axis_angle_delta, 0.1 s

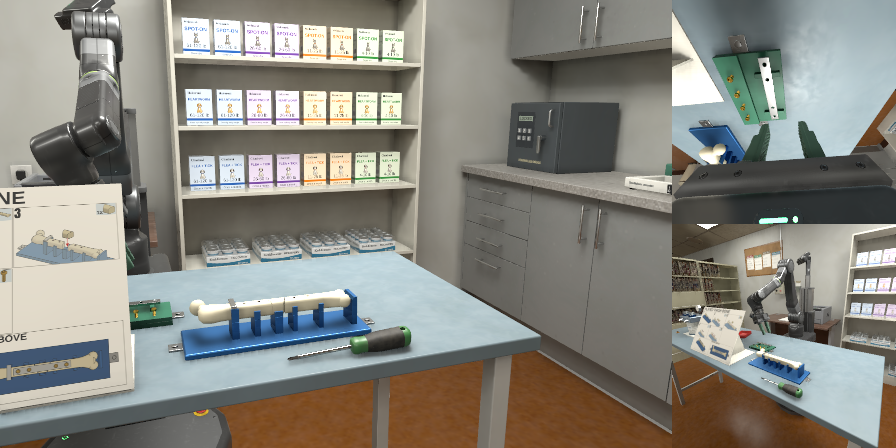R 508 25 950, 1 40 -92, -100 2 0, 40. Base. Camera 1522 51 1227, -91 35 -21, 36 93 1

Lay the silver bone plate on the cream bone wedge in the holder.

position: 1.1 -1.5 -3.0; rotation: -1.00 -0.02 -0.03 1.3
base: 0.0 0.0 0.0
